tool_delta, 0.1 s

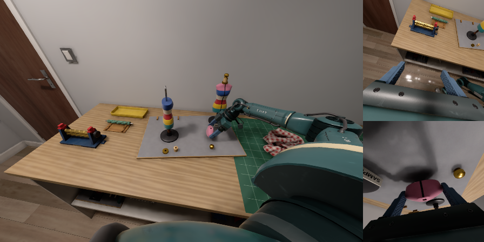R 171 472 521, -56 83 6, -12 0 -99, 88. L -587 211 71, 7 78 62, 99 -1 -11, 92. Base. Head -28 38. Camera 525, 0 61 79, 100 0 0

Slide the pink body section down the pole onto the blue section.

R462502470498500498496 L500500500500500500500 B500500500
